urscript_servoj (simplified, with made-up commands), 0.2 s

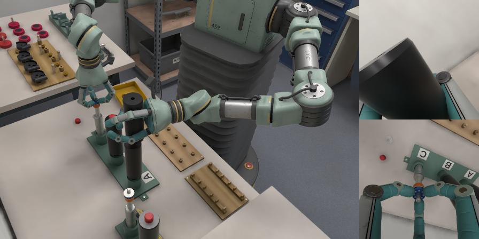R joints 93 33 -95 85 -121 106 132, 565 -195 198, 0 0 -100, 41 91 0, 17, tips 0 -17 132, 15 8 132, -14 8 132. L joints 85 32 -102 101 -14 -45 -146, 684 9 321, 83 -56 0, -56 -83 0, 28, tips 0 -14 123, 21 -18 149, -22 -10 147. Torso joints 327. Base. Camera 1047 434 871, -61 -39 -69, -59 81 7
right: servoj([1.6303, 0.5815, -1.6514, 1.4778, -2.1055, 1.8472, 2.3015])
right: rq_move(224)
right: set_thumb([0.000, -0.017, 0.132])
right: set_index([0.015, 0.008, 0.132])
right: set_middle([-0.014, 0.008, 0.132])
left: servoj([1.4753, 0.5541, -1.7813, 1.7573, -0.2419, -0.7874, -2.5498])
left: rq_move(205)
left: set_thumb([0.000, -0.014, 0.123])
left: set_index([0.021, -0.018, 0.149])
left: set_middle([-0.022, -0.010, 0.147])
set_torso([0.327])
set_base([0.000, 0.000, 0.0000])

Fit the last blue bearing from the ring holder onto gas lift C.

right: servoj([1.6306, 0.5820, -1.6511, 1.4788, -2.1054, 1.8475, 2.3017])
right: rq_move(250)
right: set_thumb([0.000, -0.017, 0.131])
right: set_index([0.014, 0.007, 0.131])
right: set_middle([-0.013, 0.007, 0.131])
left: servoj([1.4813, 0.5543, -1.7850, 1.7592, -0.2310, -0.7864, -2.5536])
left: rq_move(198)
left: set_thumb([-0.001, -0.028, 0.110])
left: set_index([0.023, -0.008, 0.148])
left: set_middle([-0.020, 0.003, 0.144])
set_base([0.000, 0.000, 0.0001])
